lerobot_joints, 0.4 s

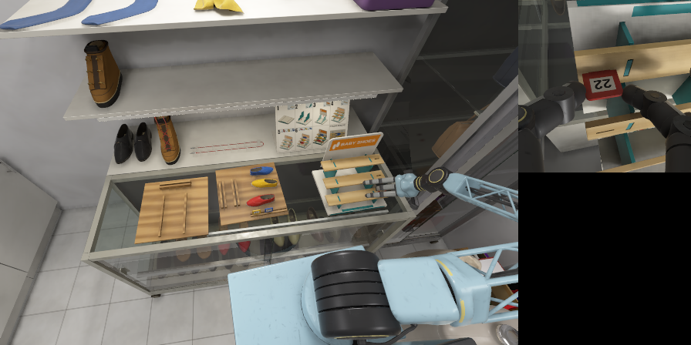R joints 100 80 53 100 -52 27 -117, 495 -522 1003, 48 20 -85, 2 97 24, 36, tips 0 -31 176, 30 94 176, 0 28 178, -30 101 174. Torso joints 817. Base. Head -12 53. Camera 12 188 1960, 59 -12 -80, -20 -98 0
{"j1.pos": 100.4, "j2.pos": 79.6, "j3.pos": 52.7, "j4.pos": 99.7, "j5.pos": -52.0, "j6.pos": 27.4, "j7.pos": -117.1, "grip.pos": 24, "thumb_x.pos": 0.0, "thumb_y.pos": -31.3, "thumb_z.pos": 175.5, "index_x.pos": 30.3, "index_y.pos": 93.9, "index_z.pos": 176.0, "middle_x.pos": 0.0, "middle_y.pos": 28.3, "middle_z.pos": 177.9, "ring_x.pos": -30.3, "ring_y.pos": 101.1, "ring_z.pos": 174.5, "t1.pos": 817.5, "forward.pos": 0.0, "left.pos": 0.0, "turn_left.pos": 0.0, "pan.pos": -11.8, "tilt.pos": 53.3}

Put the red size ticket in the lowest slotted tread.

{"j1.pos": 100.5, "j2.pos": 79.7, "j3.pos": 52.6, "j4.pos": 99.7, "j5.pos": -52.0, "j6.pos": 27.3, "j7.pos": -117.2, "grip.pos": 23, "thumb_x.pos": 0.0, "thumb_y.pos": -32.3, "thumb_z.pos": 175.5, "index_x.pos": 30.3, "index_y.pos": 94.0, "index_z.pos": 175.9, "middle_x.pos": 0.0, "middle_y.pos": 29.4, "middle_z.pos": 177.9, "ring_x.pos": -30.3, "ring_y.pos": 101.0, "ring_z.pos": 174.1, "t1.pos": 817.5, "forward.pos": 0.0, "left.pos": 0.0, "turn_left.pos": 0.0, "pan.pos": -11.8, "tilt.pos": 53.3}
